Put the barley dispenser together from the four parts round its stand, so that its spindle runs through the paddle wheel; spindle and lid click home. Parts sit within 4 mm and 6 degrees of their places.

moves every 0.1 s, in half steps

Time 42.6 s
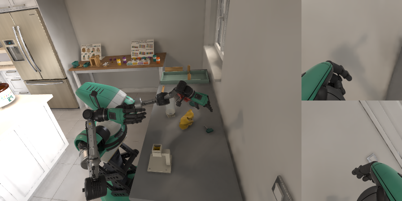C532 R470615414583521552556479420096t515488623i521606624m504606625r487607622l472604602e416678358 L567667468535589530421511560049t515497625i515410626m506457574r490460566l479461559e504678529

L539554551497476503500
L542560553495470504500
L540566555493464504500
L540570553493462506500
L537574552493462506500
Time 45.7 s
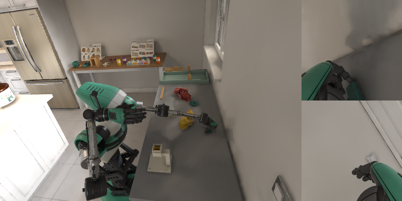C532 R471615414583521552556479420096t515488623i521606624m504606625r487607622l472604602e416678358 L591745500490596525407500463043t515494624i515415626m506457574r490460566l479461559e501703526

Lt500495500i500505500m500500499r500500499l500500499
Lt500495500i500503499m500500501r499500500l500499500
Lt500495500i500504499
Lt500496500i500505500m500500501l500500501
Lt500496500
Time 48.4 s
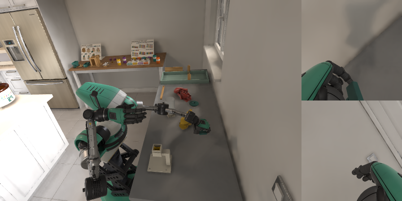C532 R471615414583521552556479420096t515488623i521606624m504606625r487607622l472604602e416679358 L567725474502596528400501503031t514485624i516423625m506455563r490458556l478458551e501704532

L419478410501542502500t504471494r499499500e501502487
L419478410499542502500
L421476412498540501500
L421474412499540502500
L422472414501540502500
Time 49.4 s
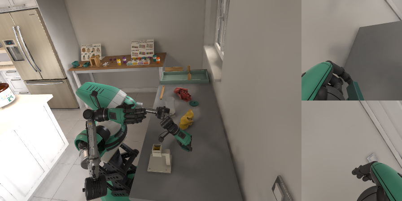C532 R471615414583521552556479420096t515488623i521606624m504606625r487607622l472604602e416679358 L528711430519596521426500567032t515486624i516423625m506455563r489457556l478458551e501701515

L425464417500540500500
L425462417500542500500
L423462416498542501500e495456452
L423462418498540501500e497434459
L426460421498538501500e492440457
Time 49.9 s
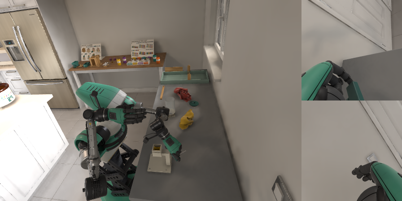C532 R471615414583521552556479420096t515488623i521606624m504606625r487607622l472604602e416678358 L510702409525596513454500589032t515486624i516423625m506455563r489457556l478458551e500692502

L429462422499538502500e483460447
L434466427499536502500
L440468434498532501500
L447470442498526501500e477470455
L453474451498518501500e480460466
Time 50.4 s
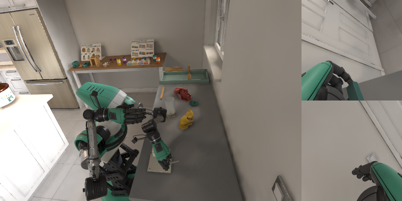C532 R471615414583521552556479420096t515488623i521606624m504606625r487607622l472604602e416679358 L494694392527596506479499598032t515486624i516423625m506455563r489457556l478458551e494684488

L471482471e489468482
L490492488
L500500500500502500500
hold
hold
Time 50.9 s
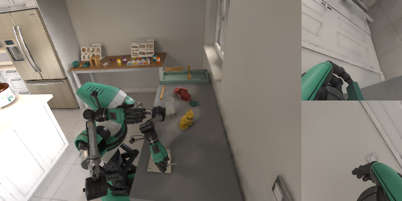C532 R471615414583521552556479420096t515488623i521606624m504606625r487607622l472604602e416679358 L492692389527596505482500598032t515486624i516423625m506455563r489457556l478458551e493680486

hold
B499502499
B494506496
B488513491
B481520486
B474528482
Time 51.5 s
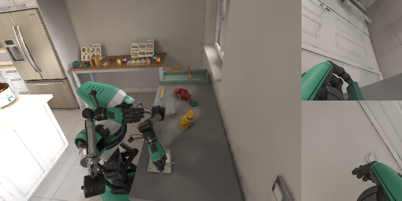C532 R468615417584521551554479419096t515488623i521606624m504606625r487607622l472604602e411679364 L488693392527596505484499599032t515486624i516423625m506455563r489457556l478458551e491680490

B468534479
B464539475
B462542472
B459545470
B457547469
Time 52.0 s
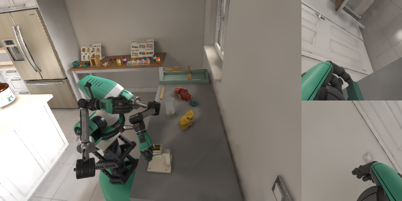C532 R454615437588521543547479414096t515488623i521606624m504606625r487607622l472604602e393679388 L472693410527596502493500600032t515486624i516423625m506455563r489457556l478458551e484680506

Lt504470493 B456547469
B458546470
B460544472
B463541474
B467535477
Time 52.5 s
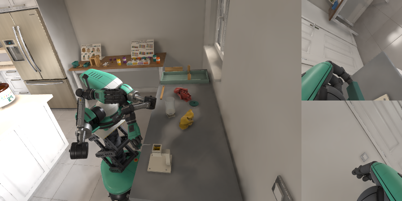C532 R440615461592521534538479410096t515488623i521606624m504606625r487607622l472604602e375679417 L456692432527596499503500600032t517486624i516423625m506455563r489457556l478458551e477680526

B473529480
B478523484
B485517489
B491509494
hold
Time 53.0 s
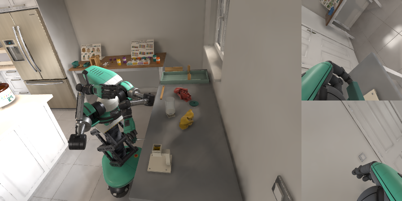C532 R434615473593521529533479408096t515488623i521606624m504606625r487607622l472604602e367679432 L448692443527596498508500600032t517486624i516423625m506455563r489457556l478458551e475680535

Lt501470493
hold
hold
hold
L501520502500504500500
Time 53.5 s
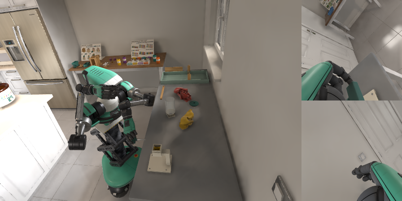C532 R434615472593521529533479408096t515488623i521606624m504606625r487607622l472604602e367679432 L448692442527596498508500600032t516486624i516423625m506455563r489457556l478458551e474680536

L502544496500506500500
L505562497500510500500
L508562498500514500500
L513558499500514500500
L513550499498512501500
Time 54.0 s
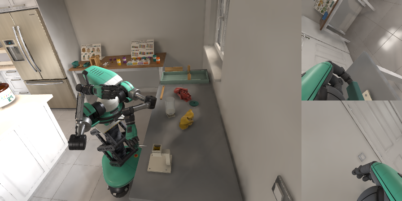C532 R435615472593521529533479408096t515488623i521606624m504606625r487607622l472604602e367679432 L450706442527596496518500598032t516486624i516423625m506455563r489457556l478458551e477688538

L515544498498508501500
L512538497500506500500
L508522498
L504508500
hold
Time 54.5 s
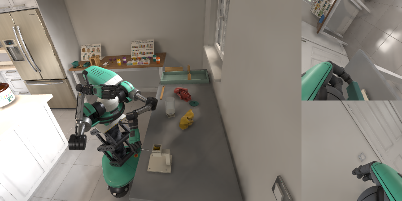C532 R435615472593521529533479408096t515488623i521606624m504606625r487607622l472604602e367679432 L453713441527596494522500598032t516486624i516423625m506455563r489457556l478458551e479693540

hold
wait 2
L502496499500498500500
L508494498499496498500
L510494497499494498500
L512496497
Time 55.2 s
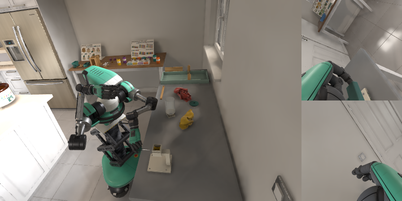C532 R434615472593521529533479408096t515488623i521606624m504606625r487607622l472604602e367679432 L454713441527596494520500598032t516486624i516423625m506455563r489457556l478458551e479693540

L512496497
L515496498500498500500
L513498499
L515500498
L515500498
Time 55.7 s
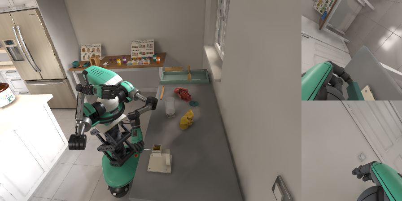C532 R434615472593521529533479408096t515488623i521606624m504606625r487607622l472604602e367679432 L457712440527596495518500598032t516486624i516423625m506455563r489457556l478458551e479692541

L519500496
L521498497
L526498496
L527498495
L530500496
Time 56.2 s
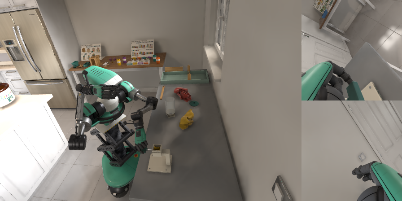C532 R434615472593521529533479408096t515488623i521606624m504606625r487607622l472604602e367679432 L463713439527596495518500598032t516486624i516423625m506455563r489457556l478458551e479692541

L530498496
L532498495
L527498495e505492504
L526500496
L524498497
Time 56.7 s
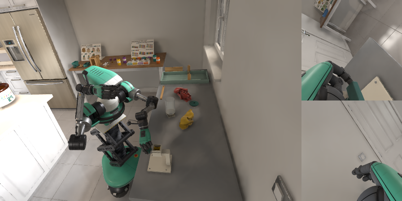C532 R434615472593521529533479408096t515488623i521606624m504606625r487607622l472604602e367679432 L470713438527596495518500598032t517486624i516423625m506455563r489457556l478458551e480691542

L526498496
L530500496t498470493
L531500498
L531502498
L527502498t497470493
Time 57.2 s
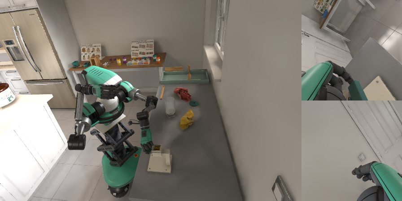C532 R433615472594520529533479408096t515488623i521606624m504606625r487607622l472604602e367679432 L472712437527596495519500598032t523486624i518424626m506455563r489457556l478458551e480691542

L513502502
L500502504
L489502504
L482500506
L484500505
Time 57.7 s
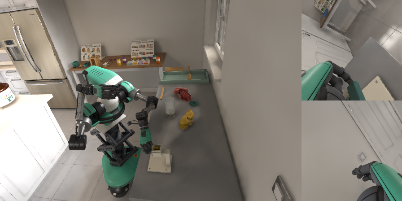C532 R435615472593521529533479408096t515488623i521606624m504606625r487607622l472604602e367679432 L470713438528596495518500598032t517486624i516423626m506455563r489457556l478458551e480691542

Lt503471494i503529492
hold
hold
hold
Lt503485498i502515498
L488498503t500500499i500500501
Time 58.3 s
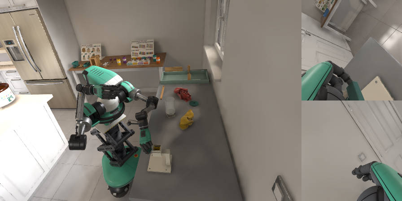C532 R435615472593521529533479408096t515488623i521606624m504606625r487607622l472604602e367679432 L470713438528596495518501598032t516486624i515423626m506455563r489457556l478458551e480692542

L486498504t500501500i500499500
L486496504t501502500i501499500
L491486501t501502500i501499499
L494474501t500502500i500498500
L494460501t500506500i500493500m500501504r500502503l501502503
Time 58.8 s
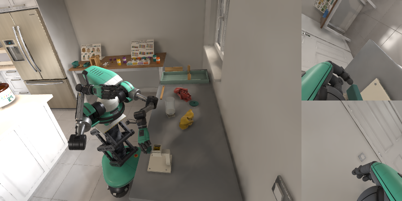C532 R434615472593521529533479408096t515488623i521606624m504606625r487607622l472604602e367679432 L468710438528596495518500598037t516489624i515420626m506455563r489457556l478458551e480690541

L494452501t499509500i500489500m500502507r500501503l500501503
L494444501m500502507r500502506l501502506
L492442502t499504500m500500506r500500504l500501503
L492446502i500499500m500499505
L494454501r500500502l500500502
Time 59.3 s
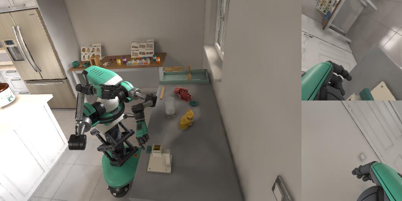C532 R434615472593521529533479408096t515488623i521606624m504606625r487607622l472604602e367679432 L466697438527596495518500598050t515498624i515409626m506457572r490459562l478460556e478684539

L496472500r500500502
hold
Lr500500502l501500502
hold
L501498502
Lr500501501
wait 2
L501498502
hold
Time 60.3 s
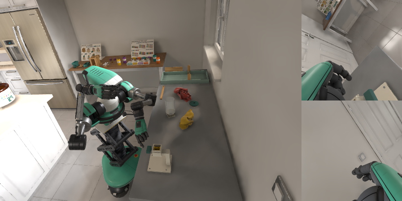C532 R434615472593521529533479408096t515488623i521606624m504606625r487607622l472604602e367679432 L466694439528596495518500598050t515498624i515409626m506456574r490460566l479461559e478682538

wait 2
Li500499500m500500501
Lt500503500i502495500m499499512
Lt500508500i505490500m499486535
Lt500512499i506491500m499456547
Lt500511498i507491498m501443536
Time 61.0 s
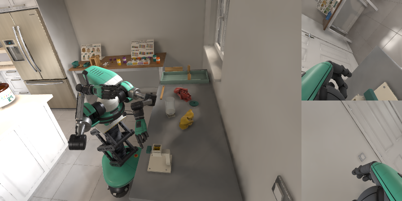C532 R434615472593521529533479408096t515488623i521606624m504606625r487607622l472604602e367679432 L466693439528596495518500598070t515506624i520399626m505442610r490460566l479461559e478682539

Lt500507499m501455516
Lm501475502
hold
hold
hold
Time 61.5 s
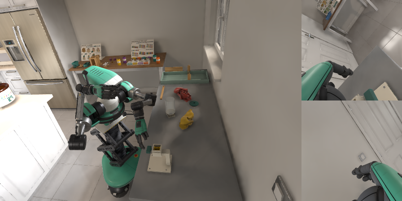C532 R434615472593521529533479408096t515488623i521606624m504606625r487607622l472604602e367679432 L466693439528596495518500598096t515512623i524398626m506394626r490460566l479461559e478682539

B500501503
B499504513
B497509528
L502498503 B496514543
B495518556
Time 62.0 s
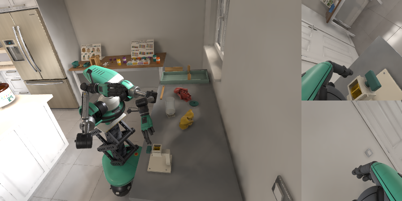C532 R443615481590520537541479411096t515488623i521606624m504606625r487607622l472604602e377679435 L477693451528596498509500600096t515512623i524398626m506394626r490460566l479461559e480682549

B494521566
B493523574
B492524578
B492524579
B492524577
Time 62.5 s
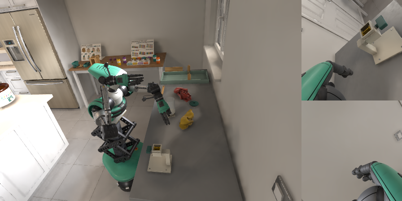C532 R465615513578521559563479425096t515488623i521606624m504606625r487607622l472604602e412679451 L506693493528596505483500599096t515512623i524398626m506394626r490460566l479461559e483682586

B493522571
B494519562
B496515550
B497511536
B498507520
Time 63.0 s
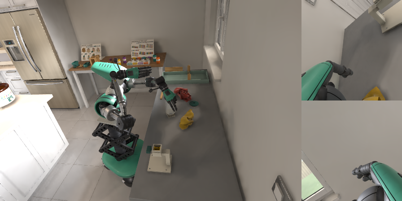C532 R475615538566521572575479438096t515488623i521606624m504606625r487607622l472604602e436679469 L519693525526596509466500594096t515512623i524398626m506394626r490460566l479461559e478682616

hold
hold
hold
hold
hold
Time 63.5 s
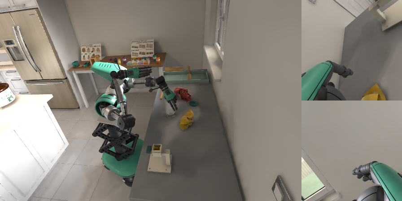C532 R475615539565521573576479438096t515488623i521606624m504606625r487607622l472604602e437679470 L519693526526596510465500594096t515512623i524398626m506394626r490460566l479461559e478682618

hold
hold
hold
L488494522500506498500
L476486544498512496500
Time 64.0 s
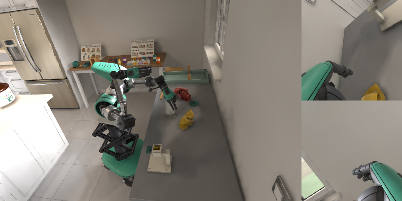C532 R475615538566521573576479438096t515488623i521606624m504606625r487607622l472604602e437679470 L517693528528596509468500595096t515512623i524398626m506394626r490460566l479461559e478682619

L472482566496522496500
L476480574494530494500
L484482580494534494500
L492484582494534492500
L502486582494534494500
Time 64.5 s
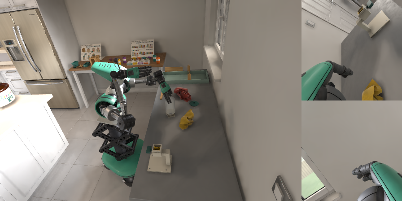C532 R475615539565521573576479438096t515488623i521606624m504606625r487607622l472604602e437679470 L513688547534594496493507600096t515512623i524398626m506394626r490460566l479461559e480689639

L512488582494534494500
L516496576496534494500
L516506566496530494500
L514518554496526494500
L512526542496522496500
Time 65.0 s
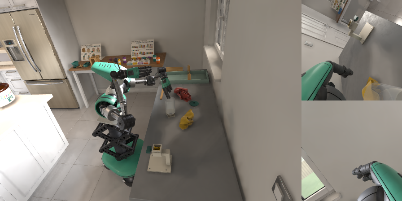C532 R475615539565521573576479438096t515488623i521606624m504606625r487607622l472604602e437679470 L517689563537591482519511597096t515512623i524398626m506394626r490460566l479461559e477696653

L508536526498518498500
L504538514498512498500e490520520
L500526504
L500510502
hold
hold
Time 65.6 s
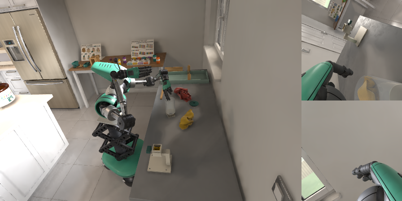C532 R475615539566521573575479438096t515488623i521606624m504606625r487607622l472604602e437679470 L518695565537590478526512596096t515512623i524398626m506394626r490460566l479461559e474700657

hold
L498514500
L496530502502498502500
L496540502
L498536502
L498532500
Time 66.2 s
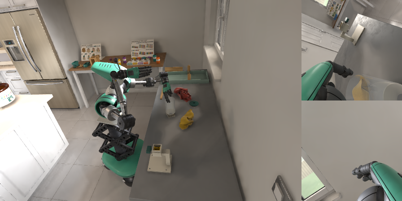C532 R475615539566521573576479438096t515488623i521606624m504606625r487607622l472604602e437679470 L517702565536591479525512596096t515512623i524398626m506394626r490460566l479461559e473704659

L498526500
L498516500
Li500496498
Li500496498
Li500495498
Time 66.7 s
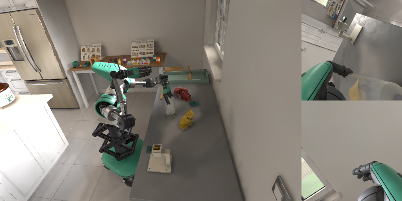C532 R475615539566521573575479438096t515488623i521606624m504606625r487607622l472604602e437679470 L517706565536591479525512596096t515512623i523396625m506394626r490460566l479461559e472706660

Li500495498
Li501495498
Li501495498
L502500500
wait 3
Lt500490502i500506501m500505500
Li500507501
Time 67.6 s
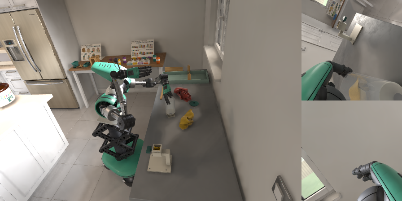C532 R475615539566521573575479438096t515488623i521606624m504606625r487607622l472604602e437679470 L517706565536591479525512596096t515510623i524395625m506395626r490460566l479461559e472706660

Lt500492501i500501501
Lt500500501m500504499
Lm500504499
Lm500505500
Lm500506500
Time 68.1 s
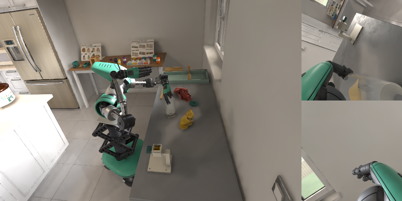C532 R475615539566521573575479438096t515488623i521606624m504606625r487607622l472604602e437679470 L517706565536591479525512596093t515508624i524398625m506402625r490460566l479461559e472706660

Lm500506500
Lt500496501m500501500
Lt500488502i499503501m500503500r500500498l500500499
Lt500481503i499506502m500507500r500500497l500500497
Lt500481503i499508502m500510500l501500497
L500492500t500483502i500508502m500511500r500500497
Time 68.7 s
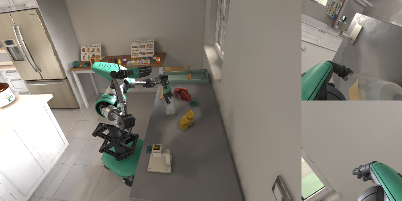C532 R475615539566521573575479438096t515488623i521606624m504606625r487607622l472604602e437679470 L517706565536591480525512596088t515504625i523400626m506403625r490460563l479460557e472706660

L500476500r500500497l501499498
L498458498l501500498
L498444500r500500497l500500498
L498450500m500511500l500500498
hold
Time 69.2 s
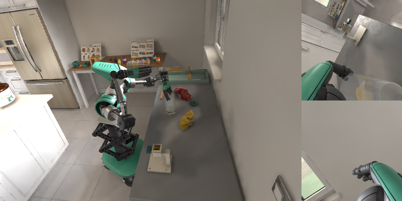C532 R475615539566521573575479438096t515488623i521606624m504606625r487607622l472604602e437679470 L517696565536591479525512596087t515504625i524400626m506404625r490460559l479460553e474701657

L498492500r500499497l500499498
hold
hold
L488470500500502500500r500499499l500499499
L472440498
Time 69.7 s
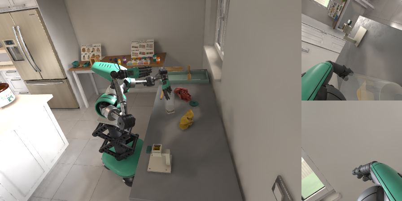C532 R475615539566521573575479438096t515488623i521606624m504606625r487607622l472604602e437679470 L516692565536591479526512596087t515504625i524400626m506404625r490459557l478459551e475700657

L452418494498504498500
L438414486500506498500r500498499
L440410472500506500500
L452410456500506500500e516436454
L468418444500506500500
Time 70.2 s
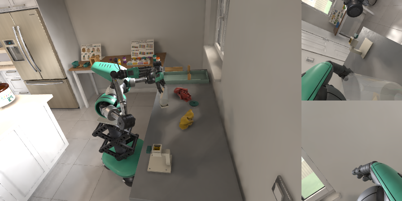C532 R475615539566521573575479438096t515488623i521606624m504606625r487607622l472604602e437679470 L503671559535591477530512595087t515504625i524400626m506404625r490457556l478458551e478688650

L480426442500506500500
L488438446
L492448454
L496468472
L498486488498502498500
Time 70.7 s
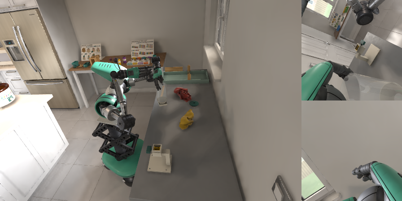C532 R475615538566521573575479438096t515488623i521606624m504606625r487607622l472604602e437679470 L501659547535591477532511594087t515504625i524400626m506404625r490457556l478458551e479676637

hold
L500498502
hold
B501498499
B503490495
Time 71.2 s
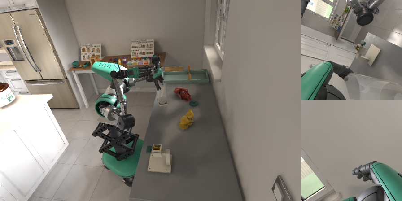C532 R475615538566521572575479438096t515488623i521606624m504606625r487607622l472604602e437679470 L501659547535590476534512593087t515504625i524400626m506404625r490457556l478458551e479676637

B507478488
B510466482
B513455476
B516446472
B518439468
